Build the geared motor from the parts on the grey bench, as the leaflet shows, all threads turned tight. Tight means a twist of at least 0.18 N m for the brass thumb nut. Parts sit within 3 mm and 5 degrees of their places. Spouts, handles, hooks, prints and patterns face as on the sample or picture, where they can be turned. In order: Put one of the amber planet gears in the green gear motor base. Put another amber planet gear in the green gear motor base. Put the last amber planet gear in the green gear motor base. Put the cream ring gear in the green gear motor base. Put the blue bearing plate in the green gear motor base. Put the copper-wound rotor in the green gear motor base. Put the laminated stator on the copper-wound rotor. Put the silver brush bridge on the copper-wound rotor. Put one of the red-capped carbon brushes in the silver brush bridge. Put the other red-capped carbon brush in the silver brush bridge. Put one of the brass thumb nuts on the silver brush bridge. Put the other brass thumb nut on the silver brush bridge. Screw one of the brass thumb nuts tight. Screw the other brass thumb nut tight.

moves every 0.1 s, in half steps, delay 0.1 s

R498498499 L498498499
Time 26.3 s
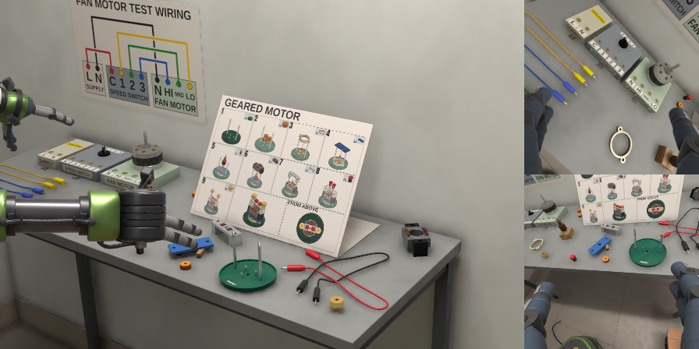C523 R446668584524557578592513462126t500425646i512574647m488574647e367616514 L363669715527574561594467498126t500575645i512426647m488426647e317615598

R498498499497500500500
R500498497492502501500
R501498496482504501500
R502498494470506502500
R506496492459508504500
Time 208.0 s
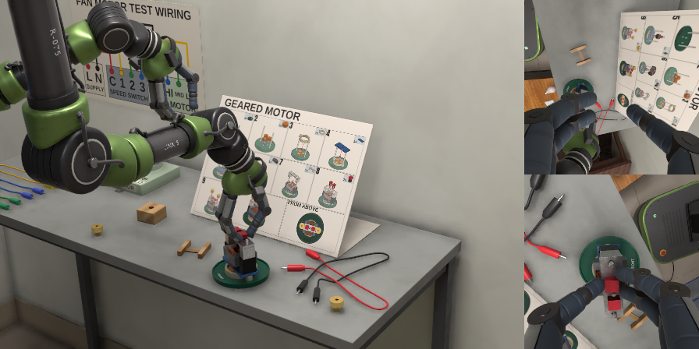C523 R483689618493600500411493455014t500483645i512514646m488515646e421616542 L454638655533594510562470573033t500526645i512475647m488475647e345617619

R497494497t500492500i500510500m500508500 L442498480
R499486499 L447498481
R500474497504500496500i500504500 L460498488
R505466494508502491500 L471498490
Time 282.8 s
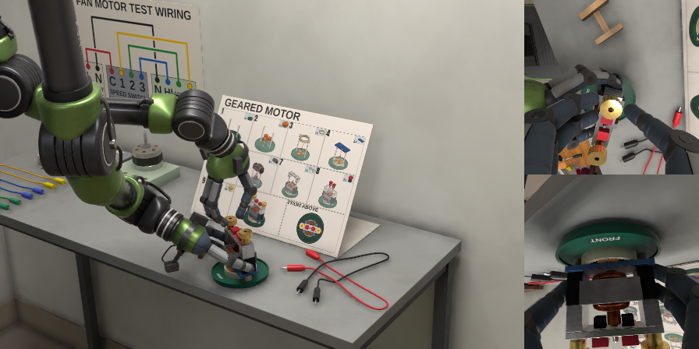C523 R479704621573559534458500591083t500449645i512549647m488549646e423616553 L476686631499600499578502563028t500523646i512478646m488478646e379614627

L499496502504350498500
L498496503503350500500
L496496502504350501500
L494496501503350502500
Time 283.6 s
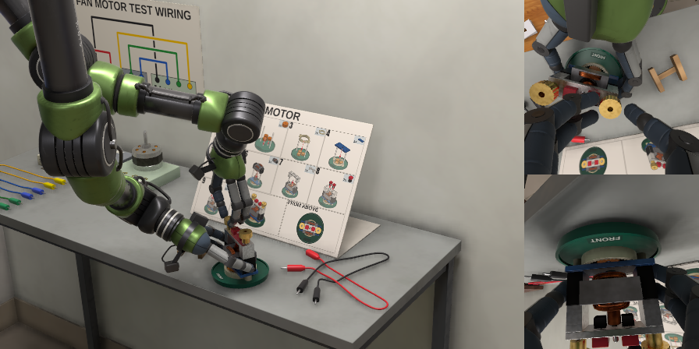C523 R479704621573559534458500591083t500449645i512549647m488549646e423616553 L476686631501600499444501583028t500523646i512478646m488478646e406602624

L496498499500352503500
L496500499500364503500
L497500500500386503500
L498500499500420503500
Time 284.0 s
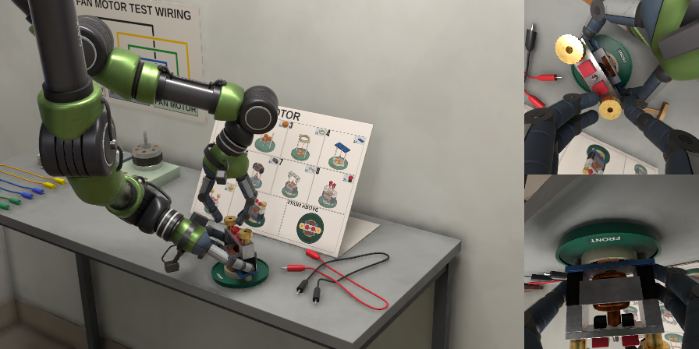C523 R479704621573559534458500591083t500449645i512549647m488549646e423616553 L476686630501600500400501510028t500523646i512478646m488478646e413596629

L498500499499454502500
hold
hold
hold
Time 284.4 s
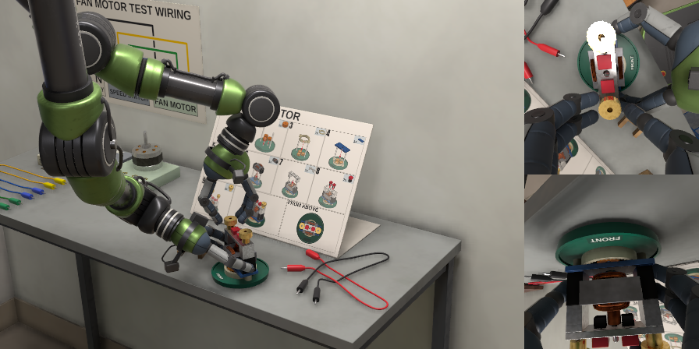C523 R479704621573559534458500591083t500449645i512549647m488549646e423616553 L476686630500600500403500475028t500523646i512478646m488478646e414596631

L497498500
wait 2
Lt500499500
Lt500495500i500504500m500504500
hold
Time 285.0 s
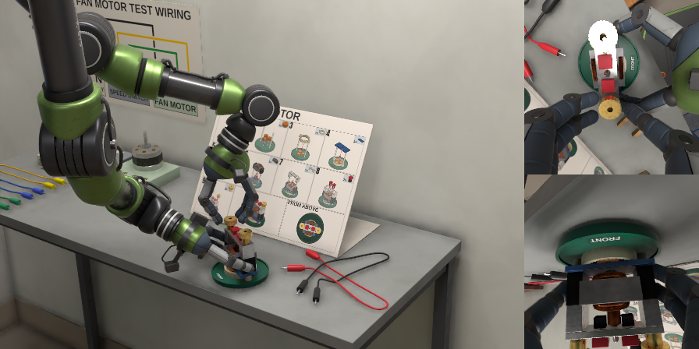C523 R479704621573559534458500591083t500449645i512549647m488549646e423616553 L476686630500600500403500474027t500522646i512478646m488478646e414596631

Lt500495500i500504500m500504500
Lt500495500i500504500m500504500
Lt500500499i500504500m500504500
Lt500501499i500504500m500499500
Lt500496498i500501499m500502499
Lt500490497i500503498m500505498
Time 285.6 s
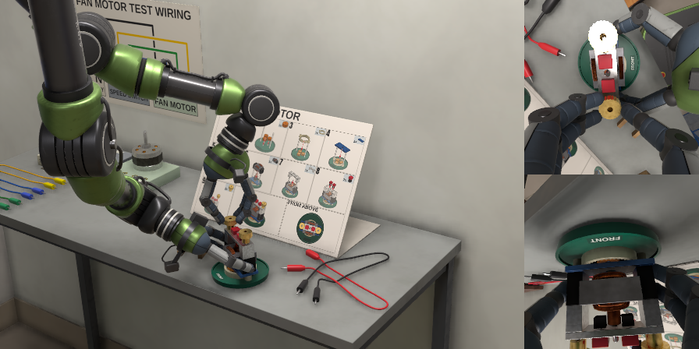C523 R479704621573559534458500591083t500449645i512549647m488549646e423616553 L476686630500600500403500475020t500519645i512483647m488482647e414596631

Lt500489497i500504498m500506498
Lt500491498
Li500505499
Lm500506498
L498498499500512500500
L497498500500534500500t500492497i500506498
L497500500501568498500t500491497m500507498
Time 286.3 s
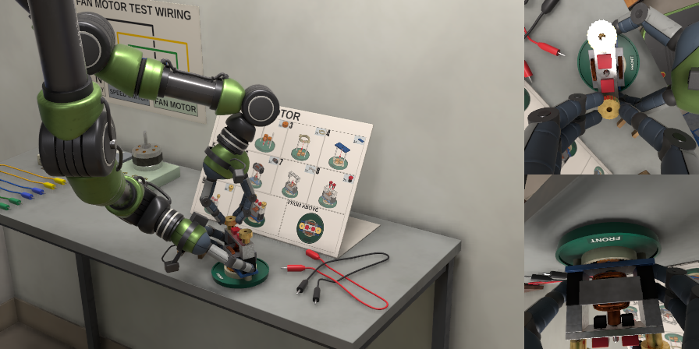C523 R479704621573559534458500591083t500449645i512549647m488549646e423616553 L476686630500600500403500475017t500517645i512483646m488483646e414596631

L497500500501602498500i500507498
L497500500501628498500m500507498
L498500503500642500500t500489496i500508498m500508498
L498500503502648501500
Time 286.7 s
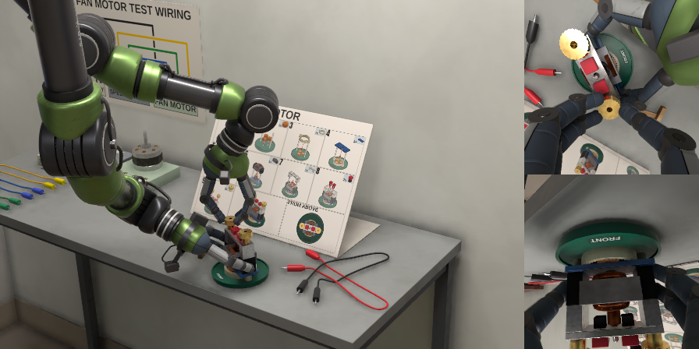C523 R479704621573559534458500591083t500449645i512549647m488549646e423616553 L476686631501600500402501519016t500517645i512483646m488483646e413596628

L499500502502650501500
L499500502503650500500i500507497
L499500502503650500500
L500500500501652498500
